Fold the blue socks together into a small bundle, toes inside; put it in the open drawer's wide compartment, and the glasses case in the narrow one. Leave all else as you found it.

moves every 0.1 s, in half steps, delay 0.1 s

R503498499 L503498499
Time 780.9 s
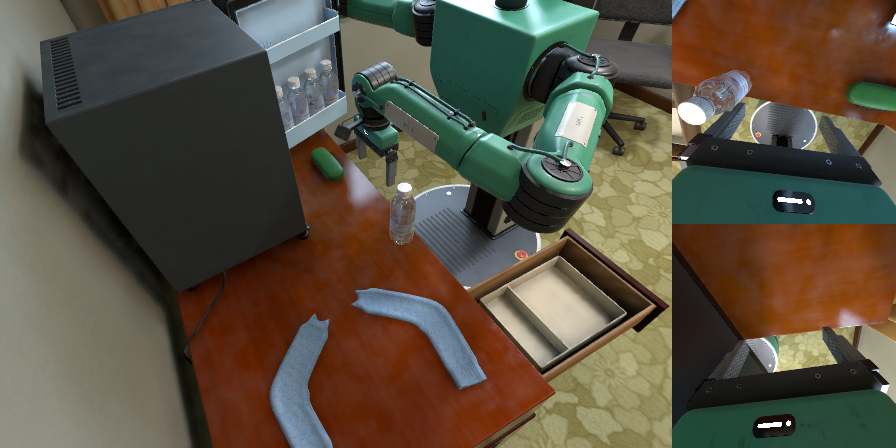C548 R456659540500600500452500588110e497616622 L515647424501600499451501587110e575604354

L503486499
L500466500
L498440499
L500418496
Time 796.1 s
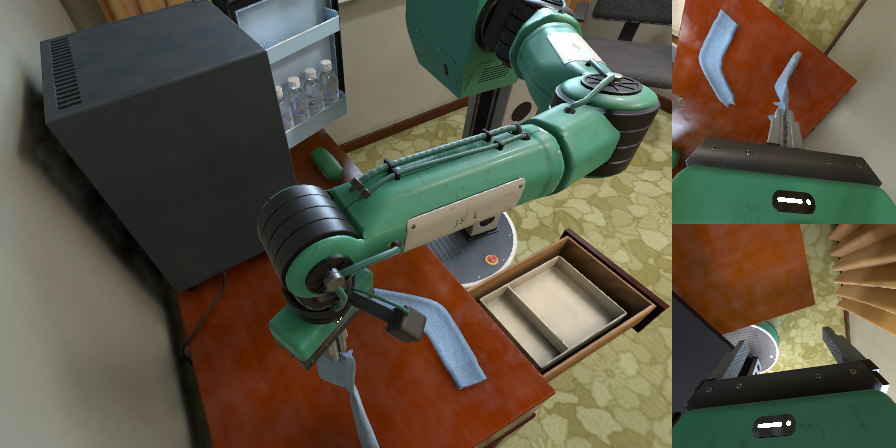C548 R444628571500600500469500595110e500586645 L497612300500600499431499428003e582569344

L576496520503532499500
L574496519501532498500
L577496518501534498500
L577496518500534500500
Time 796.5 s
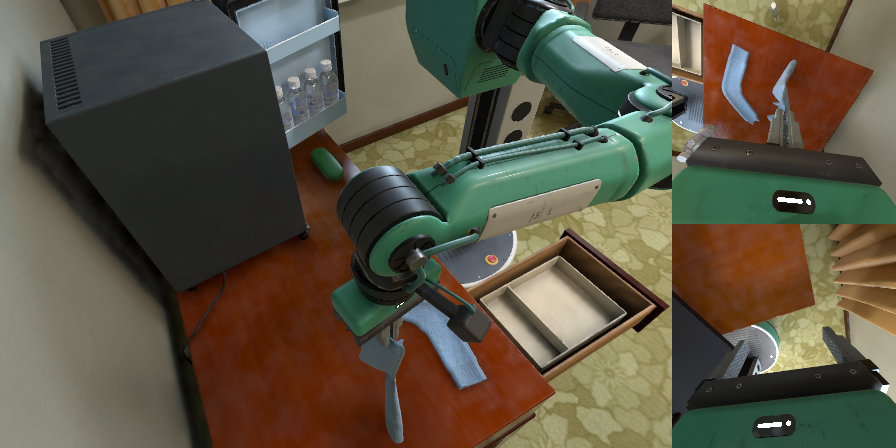C548 R444628571500600500469500595110e499586645 L514611304500600499415500448003e599573343

L577498518500534500500
L576496520503532499500
L576496520503532499500
L576498520501534498500
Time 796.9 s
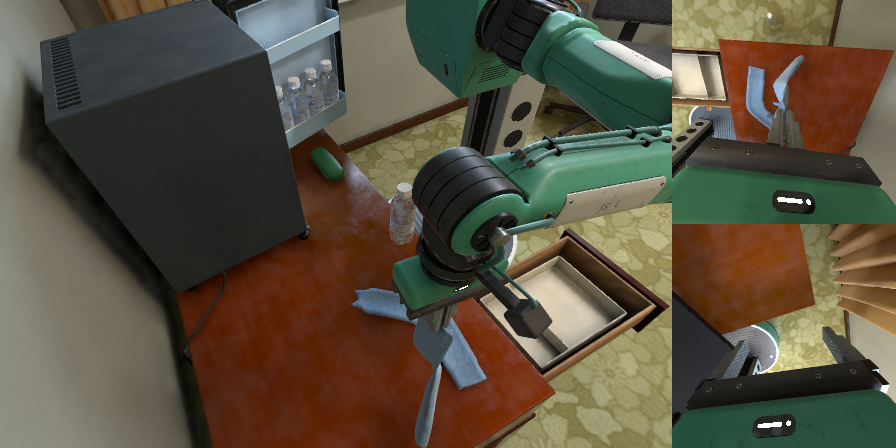C548 R444628571500600500469500595110e499586645 L530611308500600500404500471003e615579344

L576496520501534498500
L576496520500532500500
Re497500496 L577496518500532500500e558534519
L575498521501534498500e554534522
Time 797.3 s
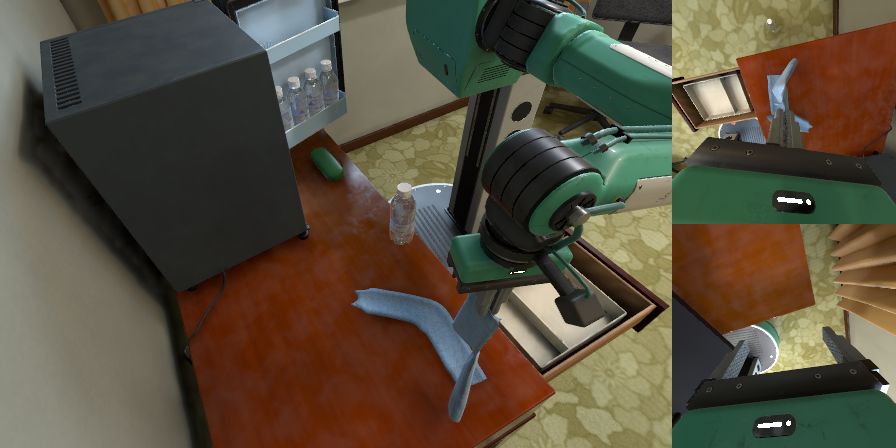C548 R444628571500600500469500595110e499586645 L547611312500600499400500496003e630585349

L567502527501532498500e547534523
Re497504496 L546514542501530498500
L518530559500526500500
L488538566500514500500
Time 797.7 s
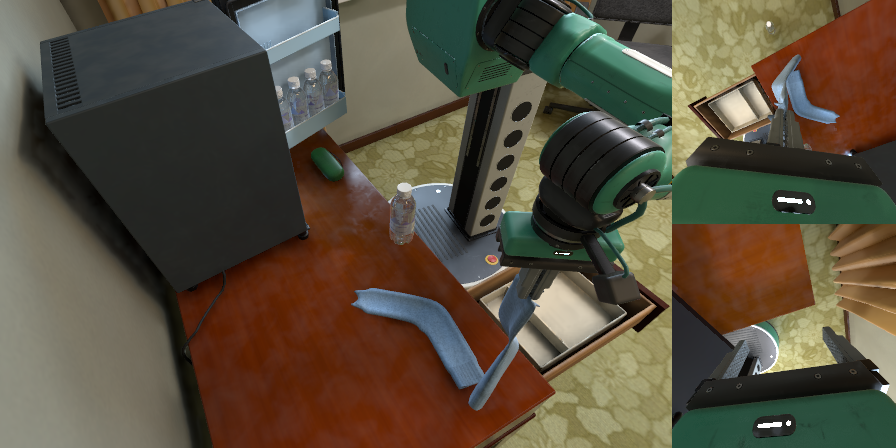C548 R444628571500600500469500595110e499586645 L559613319500600499402500520003e639593354

L463538566502506501500
L450540564
L448540563
L450540560
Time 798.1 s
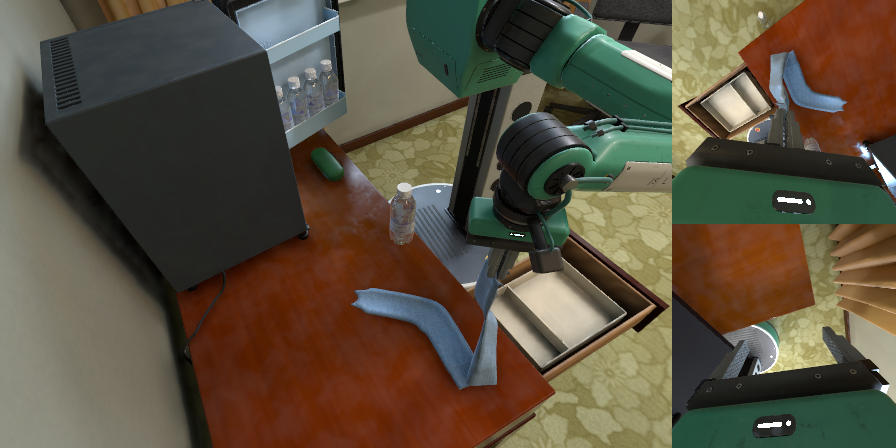C548 R443628571500600500469500595110e499586645 L550622333500600500403501525003e637590352

L451544558
L450550553
L449558545
L452562536
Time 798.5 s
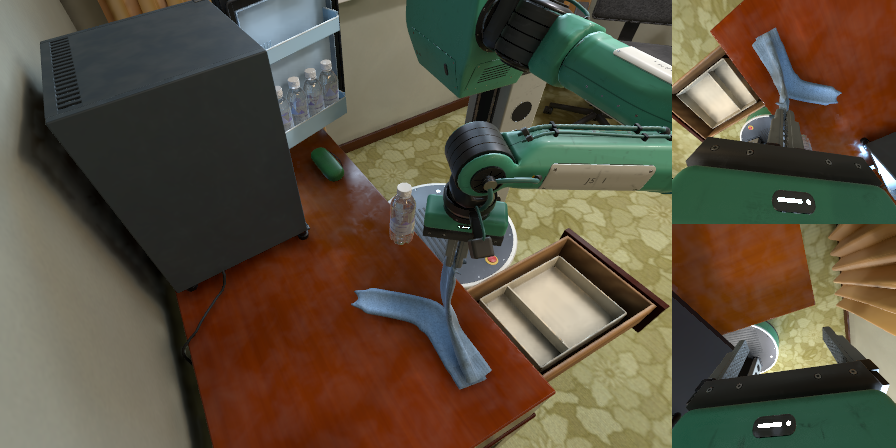C548 R444628572500600500469500595110e499586645 L539633345501600500403501525003e630586349

L453566529
L453568525
L455568521
L454566519
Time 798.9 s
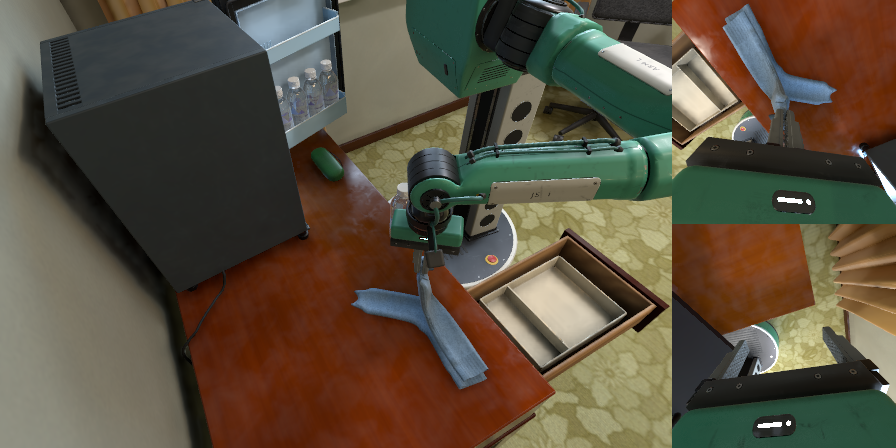C548 R444628572500600500469500595110e499586645 L528648351501600500403501525003e618582345

L455566517
L455566512e429488489
L456564511e427488493
L456562511
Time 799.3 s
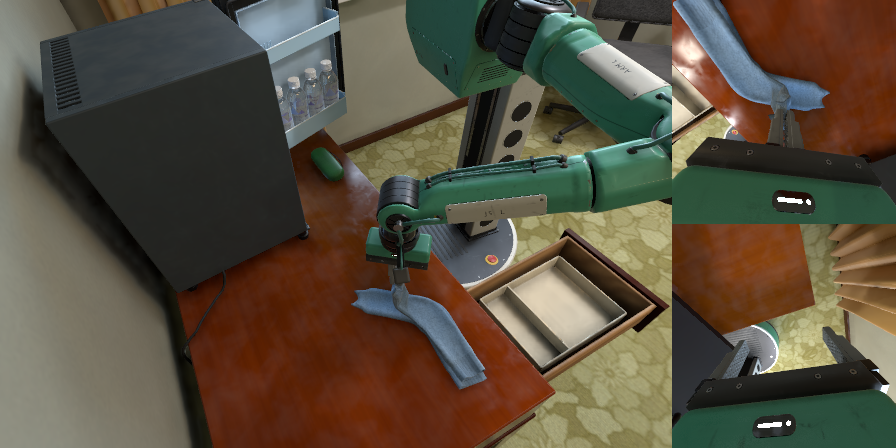C548 R443628572500600500469500595110e499585645 L517664354501600500403501524003e603580342

L457560509
L464552508
L474536507
L486518504
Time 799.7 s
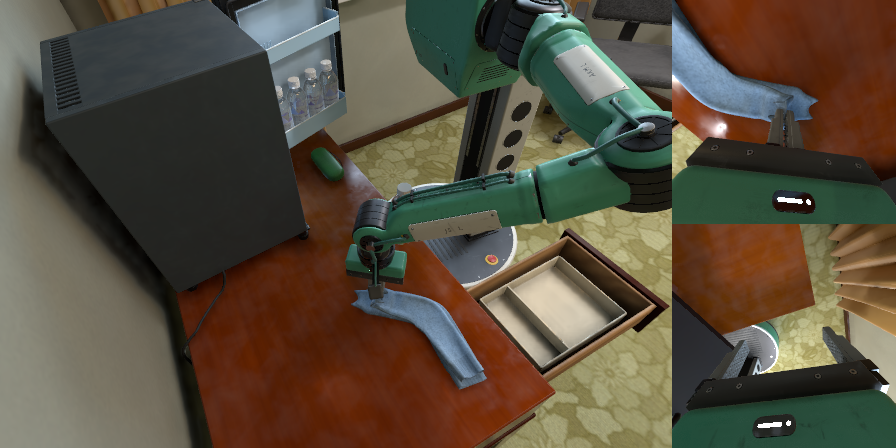C548 R443629572500600500469500595110e499586645 L508676356501600500403501524003e590581342

hold
hold
hold
hold
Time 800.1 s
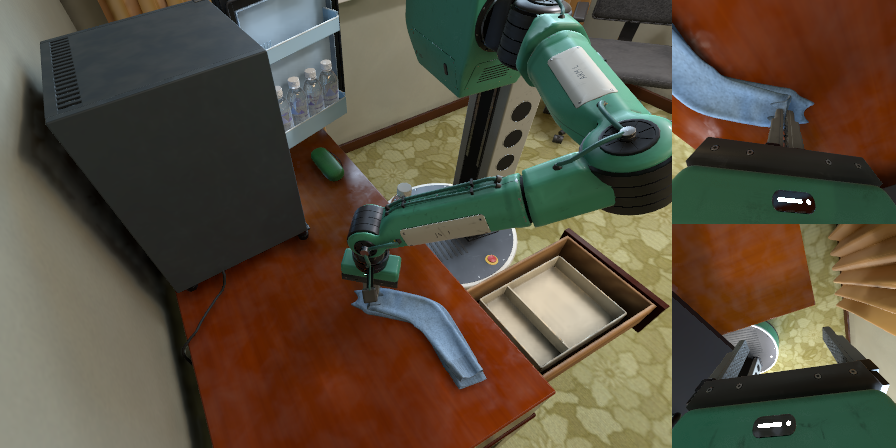C548 R444628572500600500469500595110e500586645 L507678356500600499403500524003e590581342

L502496501500502500540
L502494501500502500540
L502492501500500500538
L502496501
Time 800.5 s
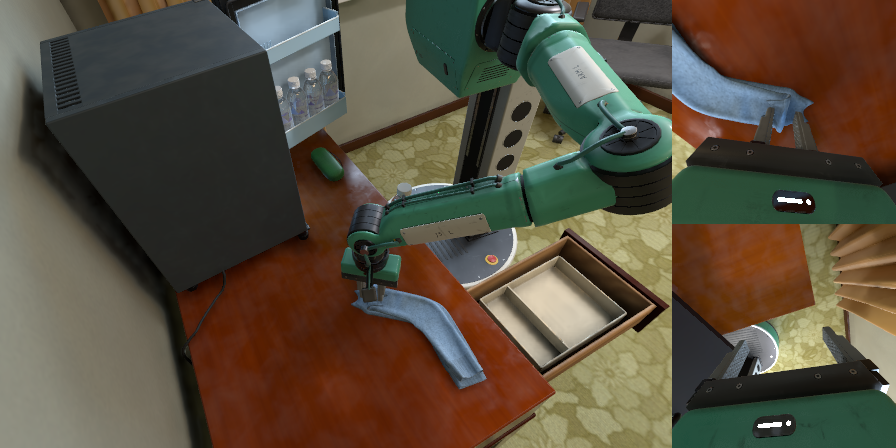C548 R444628572500600500469500595110e499586645 L507677356500600499403500525045e590581342

L502508501
L502520501
L500518500
L503508499500500500485
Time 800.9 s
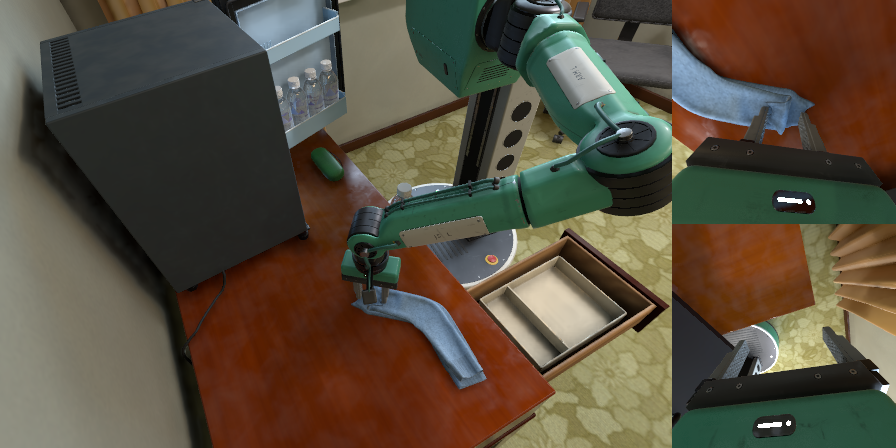C548 R443628572500600500469500595110e499586645 L507680356500600500403500525045e588582342

L505500498
L508500498500500500470
L510500498
L509500500500500500493
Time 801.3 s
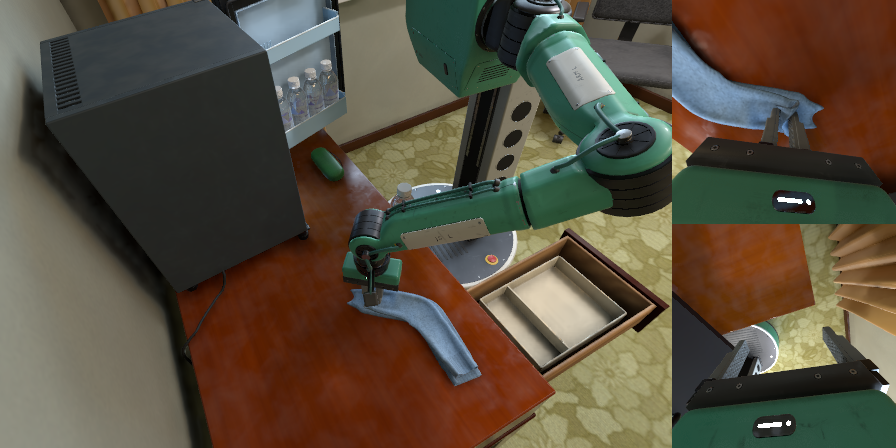C548 R444628572500600500469500595110e499586645 L508680356500600500403501525015e590582342

L510498498500500500493
L508498498500500500495
hold
L502500501
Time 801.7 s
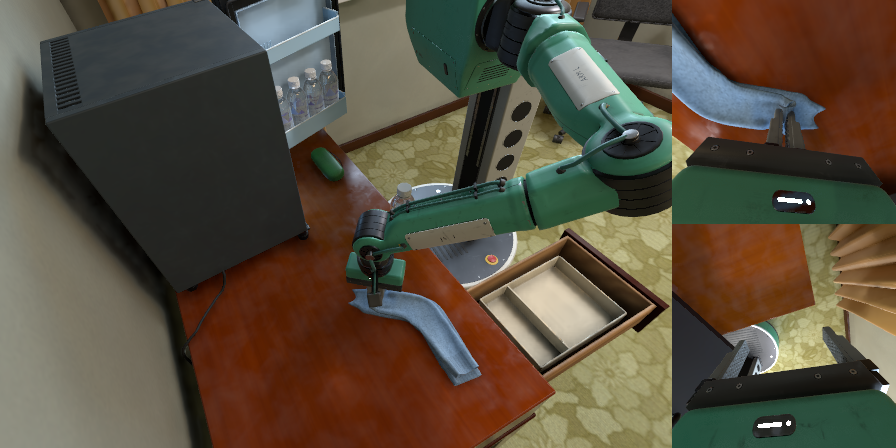C548 R444628572500600500469500595110e499586645 L509680355501600500403501525004e591582342

hold
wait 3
L499494502500500500540
L494488503499500497540
Re496502498 L491484504498500495540e477490501
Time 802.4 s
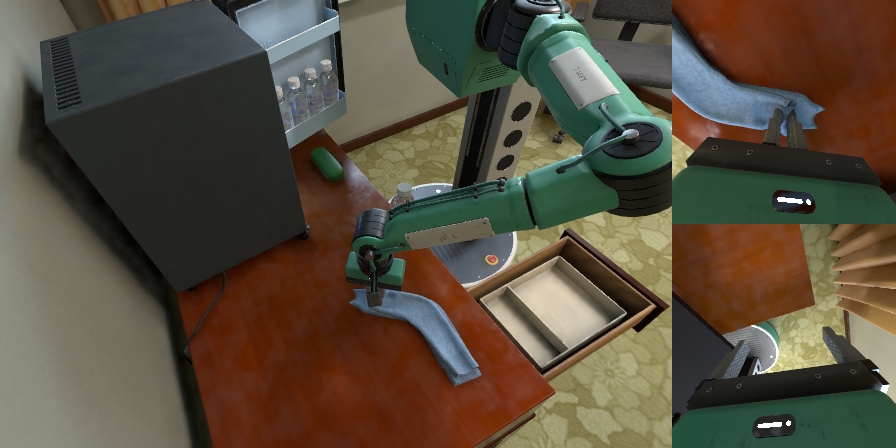C548 R444628572500600500469500595110e499586645 L509679356502600499403502525031e590582342

L492486502500500496521e474490502
L495502502
L500518500
L503518499
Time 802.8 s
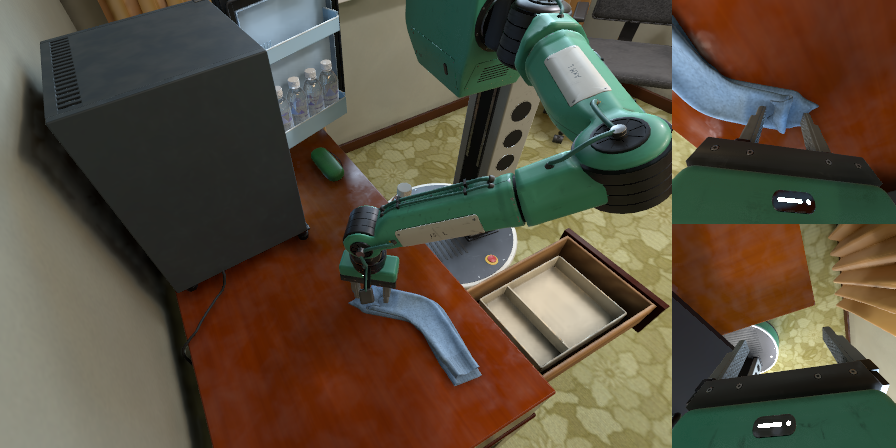C548 R443628572500600500469500595110e499586645 L507680356504600500403504525052e587581342

L502508501
hold
hold
hold
L503500499499500502487
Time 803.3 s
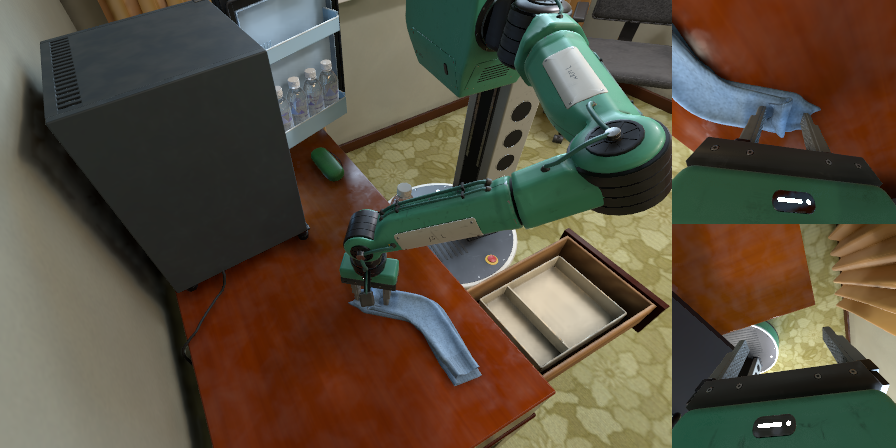C548 R444628572500600500469500595110e499586645 L507681356504600499403504525052e586582342

L505500498499500502474
L507502499
L506502501501500503487
L507502499
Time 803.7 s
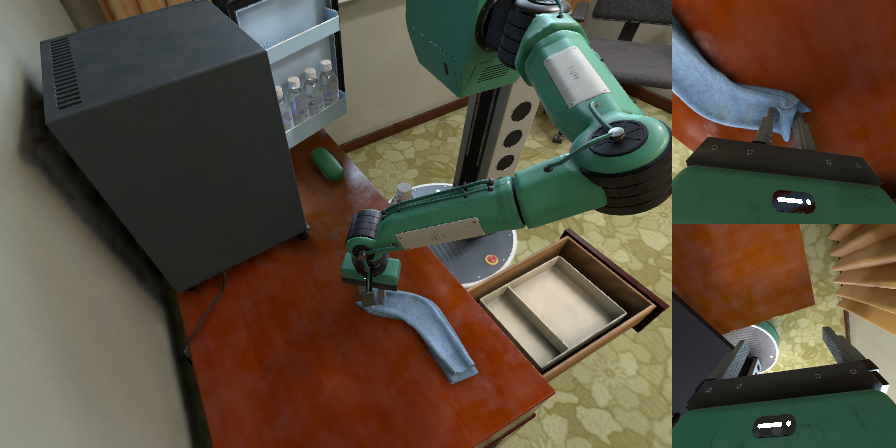C548 R444628572500600500469500595110e499586645 L508681356503600499403503525014e588582342

L505502498502500501493
L507502499500500500493
hold
hold
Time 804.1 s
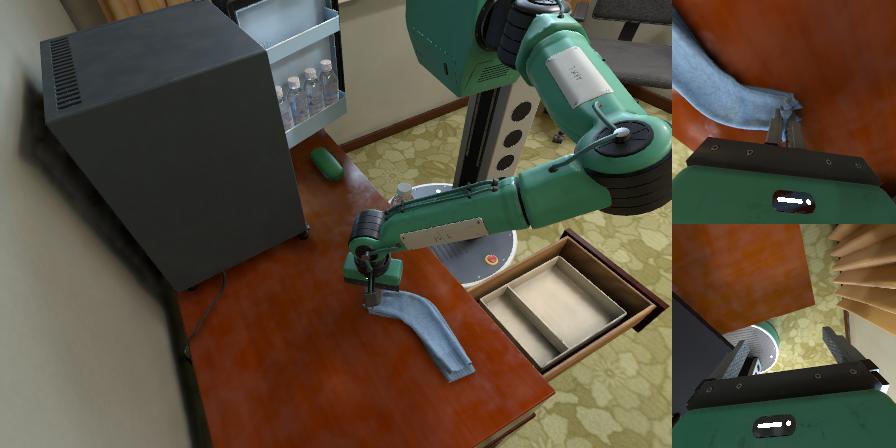C548 R443629572500600500469500595110e499586645 L509681356502600499403502525006e589582342

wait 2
L514484494
L525462486500502500500
L537444477501514503490
L547438471500524500500
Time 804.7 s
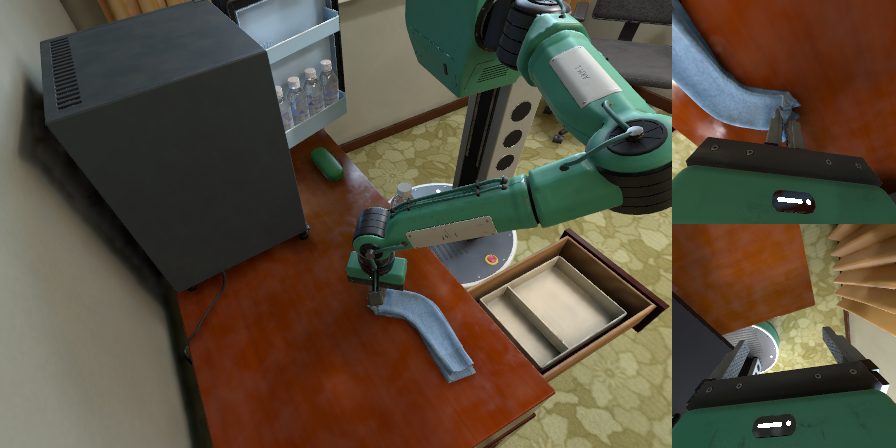C548 R443629572500600500469500595110e499586645 L512676354502600499404502527006e598581342

L544454471500534500500
L538474475500542500500
L535488478500546500500
L535490478500548500500
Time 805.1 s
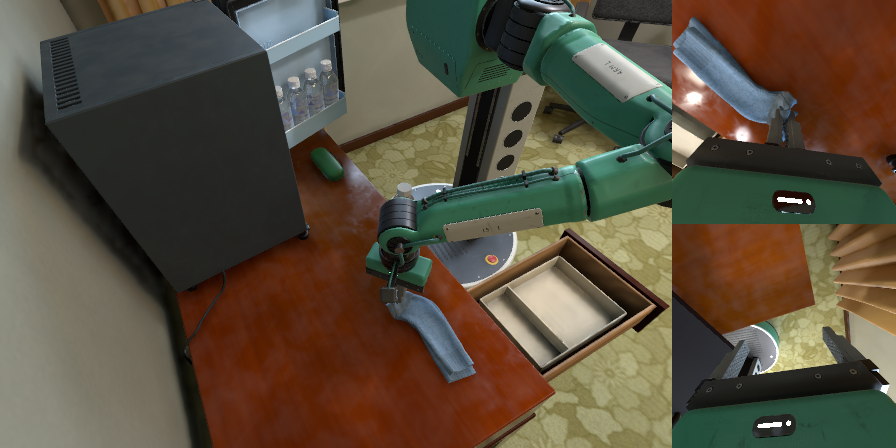C548 R444628572500600500469500595110e499586645 L521667348501600499415501553005e610582343

L537492477500546500500
L539496478500546500500
L544508473500544500500
L548522469500542500500
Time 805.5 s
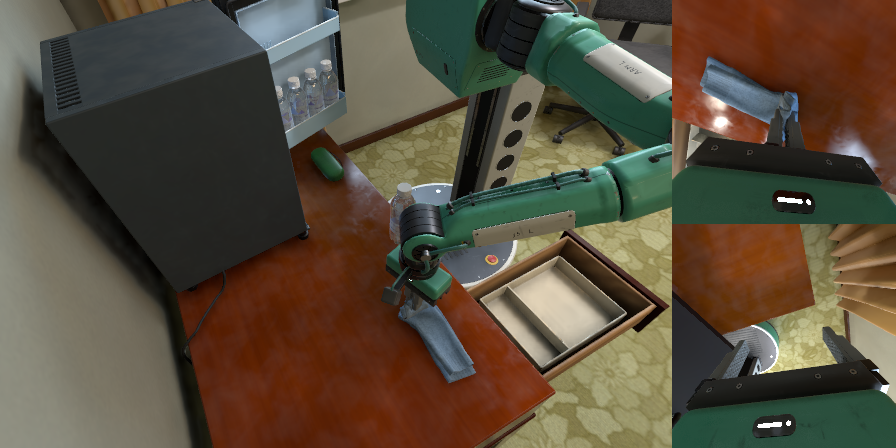C548 R444628572500600500469500595110e499586645 L529666343500600500439500579005e620583345

L551534468500536500500
L554540467500532500500
L546536472500526500500e526508511
L533526481498518499500e517508507
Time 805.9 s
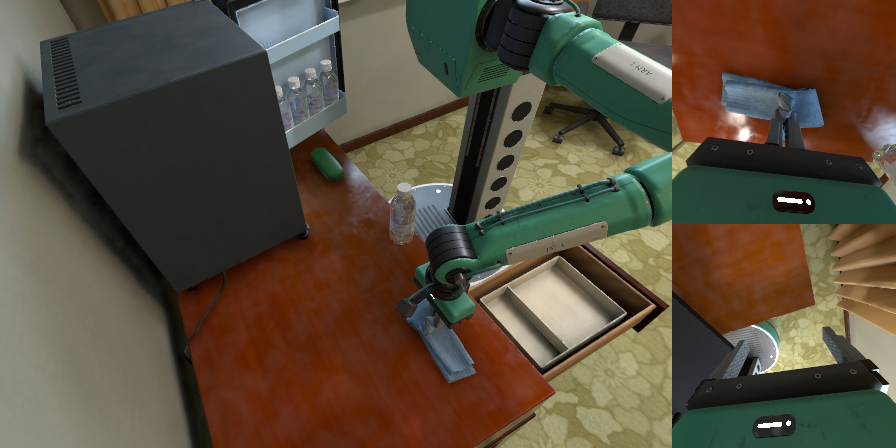C548 R444628572500600500469500595110e499586645 L540674336500600500461500592005e627585348

L516514491e505504503
L505506498500502500525e498498499
L502500501
L502496501
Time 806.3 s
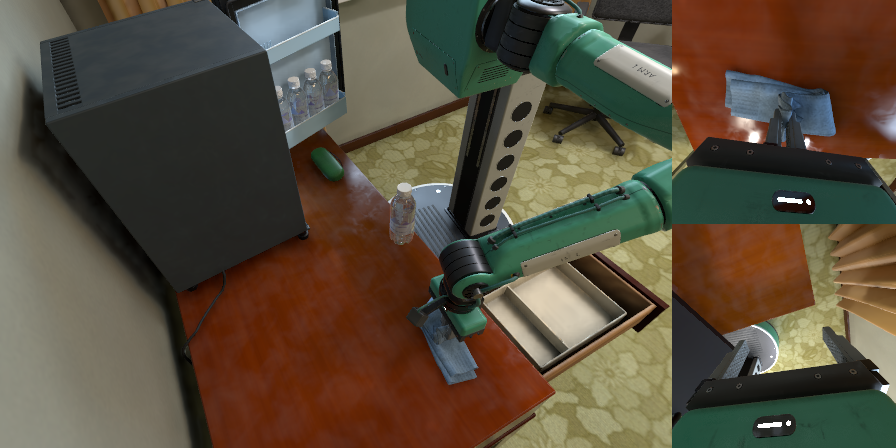C548 R443628571500600500469500595110e499586645 L543678334500600500467500594028e628585348

hold
hold
hold
hold
L502478501500500500506
